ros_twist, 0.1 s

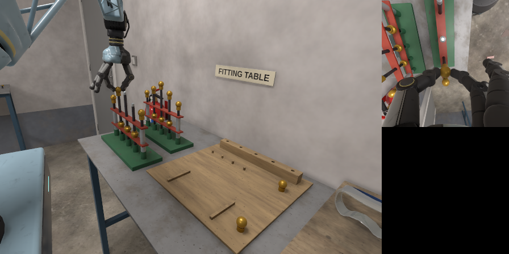R 453 712 287, -5 0 -100, -100 0 5, 19, tips 0 -22 175, 30 95 176, 0 20 177, -30 103 173. Camera 219 -256 466, 52 78 -36, 84 -54 4

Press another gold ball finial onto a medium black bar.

twist: {linear: {x: 0.004, y: -0.002, z: -0.042}, angular: {x: 0.00, y: 0.00, z: 0.00}}
gripper: {position: 0.004}
thumb: {thumb_x: 0.000, thumb_y: 0.000, thumb_z: 0.000}
index: {index_x: 0.000, index_y: 0.000, index_z: 0.000}
middle: {middle_x: 0.000, middle_y: 0.000, middle_z: 0.000}
ring: {ring_x: 0.000, ring_y: 0.000, ring_z: 0.000}
